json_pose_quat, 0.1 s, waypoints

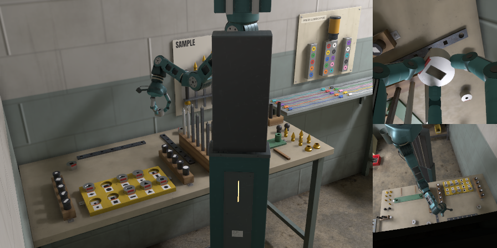R 349 411 210, 11 -1 -99, 93 -34 11, 40, tips 0 -24 152, 27 16 152, -26 15 152. Base. Camera -1503 17 990, 90 12 -42, 12 -99 -3
{"arm": {"position": [0.349, 0.411, 0.210], "rotation": [0.036, 0.818, 0.572, 0.041], "gripper": 0.040, "thumb": [0.000, -0.024, 0.152], "index": [0.027, 0.016, 0.152], "middle": [-0.026, 0.015, 0.152]}, "base": [0.000, 0.000, 0.000]}

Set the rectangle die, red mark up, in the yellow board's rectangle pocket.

{"arm": {"position": [0.244, 0.427, 0.167], "rotation": [0.040, 0.703, 0.710, 0.011], "gripper": 0.025, "thumb": [0.000, -0.001, 0.140], "index": [-0.006, 0.000, 0.134], "middle": [0.008, -0.003, 0.133]}}
